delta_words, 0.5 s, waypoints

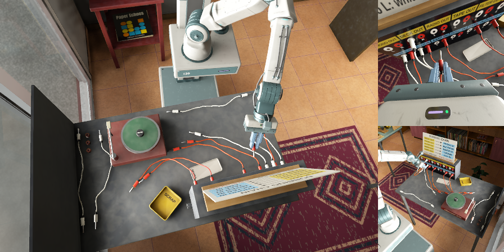R 301 877 284, -3 82 -57, -100 0 7, 10. Camera 1020, 5 93 38, 100 -5 0

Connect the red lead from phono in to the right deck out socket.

R right 27 up 3 near 33 ccw 17 tipright 1 close 10
